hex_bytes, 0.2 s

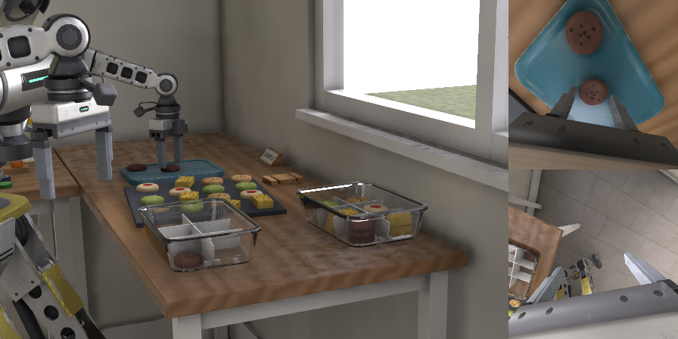R -264 268 1116, 1 100 0, -50 0 -86, 110. L -238 451 2080, 0 100 0, 52 0 85, 60. Base. Camera 1268, -1 22 97, 100 3 0

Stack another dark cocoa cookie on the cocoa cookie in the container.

8008008008008008000008017FE860800800800756800800800
